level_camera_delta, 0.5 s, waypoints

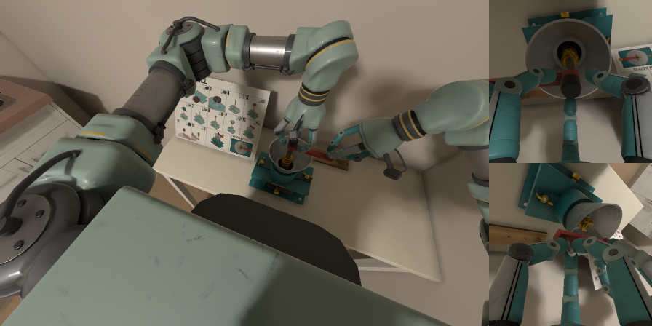R 254 383 272, -49 85 20, -79 -53 32, 6, tips 0 -12 145, 9 6 146, -8 5 146. L 148 381 315, 0 100 0, -100 0 -2, 42, tips 0 29 147, 25 -14 147, -25 -15 146. Base. Camera 638, 0 85 53, 100 0 0

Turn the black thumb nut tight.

R500500500500500500501t501506498i477493485m522490484 L500499500500530500466t500490500i487507499m507504500 B500500500
